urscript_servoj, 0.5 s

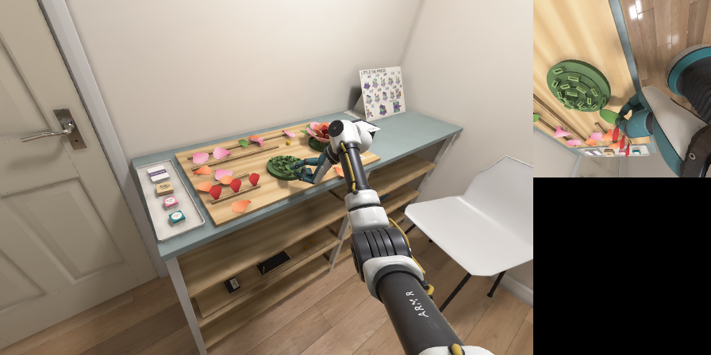R joints 59 33 65 57 -99 136, 666 -398 90, 70 67 -26, -24 -11 -96, 0, tips 16 43 123, 17 56 124, 6 45 63, -11 43 56, -22 42 51. Torso joints 253. Base. Head -24 30. Camera 133 -42 515, 73 -35 -59, -40 -91 4
servoj([1.0330, 0.5828, 1.1395, 0.9984, -1.7364, 2.3707])
rq_move(255)
set_thumb([0.016, 0.043, 0.123])
set_index([0.017, 0.056, 0.124])
set_middle([0.006, 0.045, 0.063])
set_ring([-0.011, 0.043, 0.056])
set_little([-0.022, 0.042, 0.051])
set_torso([0.253])
set_base([0.000, 0.000, 0.0000])
set_head([-0.4200, 0.5244])

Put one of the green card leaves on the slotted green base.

servoj([1.0189, 0.5801, 1.1273, 0.9983, -1.7190, 2.3492])
set_thumb([0.017, 0.048, 0.121])
set_index([0.017, 0.050, 0.122])
set_ring([-0.011, 0.043, 0.055])
set_little([-0.022, 0.041, 0.051])
set_base([0.000, 0.000, 0.0001])
